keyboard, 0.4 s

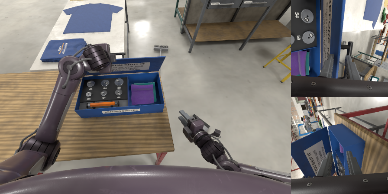R 179 599 290, -35 33 88, 3 94 -34, 30. L -173 426 501, -6 65 75, -6 -76 65, 24. Base. Head 0 56. Camera 749, 0 83 56, 100 0 0

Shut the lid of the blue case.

L> d4 f26 s40 i2 j1 x1
